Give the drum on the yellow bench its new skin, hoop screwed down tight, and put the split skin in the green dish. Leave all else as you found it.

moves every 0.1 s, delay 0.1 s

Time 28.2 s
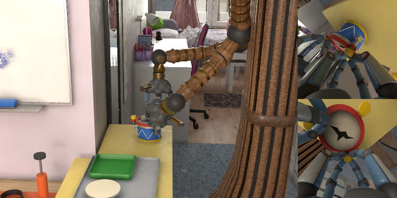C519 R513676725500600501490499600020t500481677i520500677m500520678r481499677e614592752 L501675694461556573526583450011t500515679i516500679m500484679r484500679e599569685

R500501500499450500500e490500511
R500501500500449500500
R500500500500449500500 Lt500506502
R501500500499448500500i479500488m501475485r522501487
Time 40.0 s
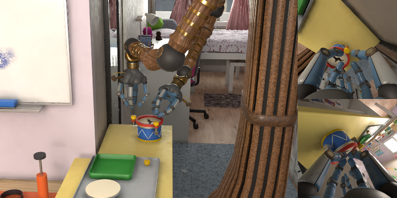C519 R513675716450556434466417456010t500485678i516500678m500515679r484500678e593559819 L482660711500600500401500515041t500530679i530500679m500470679r470500679e522580620

Rt500498501
hold
hold
L501508501
Rt500497501 L501516501499499500500
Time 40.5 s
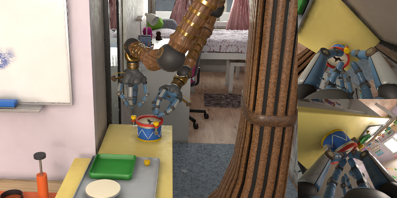C519 R513675716450556434466417456010t500485678i516500678m500515679r484500678e593559819 L482660711500600500401500515041t500530679i530500679m500470679r470500679e522581620

Rt500497502 L502523501
L501526500
Rt500497502 L501524500
Rt500496502 L501519501t500497500i497500500m500503500r503500500
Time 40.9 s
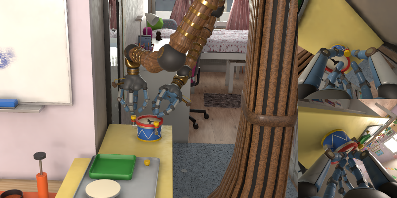C519 R513675716450556434466417456011t500485679i516500678m500515679r484500678e593559819 L482670711500600499401501514041t500530679i530500679m500470679r470500679e523581622

L501515501t500491500i492500500m500509500r508500500
L501512501t500498499i498500499m500503499r502500499
Lt500492497i489500495m500512495r511500495
Rt500495502 L500503501t500496500i496500500m500504500r504500500
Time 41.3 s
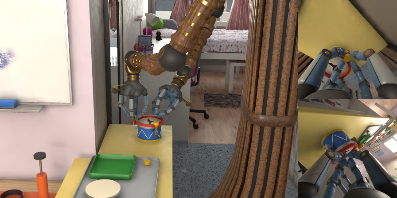C519 R513675716450556434466417456011t500485679i516500678m500515679r484500678e593559819 L482676711500600499401500514030t500525678i525500678m500476678r475500678e524581623

Lt500497501i498500501r502500501
Lt500501500i502500501m500498501r498500501
L501502501500496500500t500495496i491500494m500510493r509500494
L501502502500477500500t500488492i482500489m500519487r518500489
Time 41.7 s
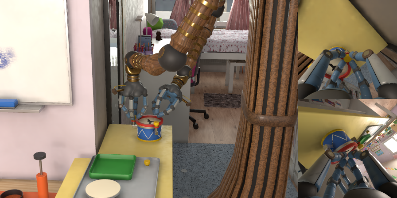C519 R513675716450556434466417456011t500485679i516500678m500515679r484500678e593559819 L482676711500600500401500513024t500522678i522500678m500479678r478500678e524581623

Rt500495502 L500501502500456500500t500485491i479500487m500521487r521500487
L500500502500448500500m499519489r518501489
L500500501499447500500
L501500501499448500500i481499489
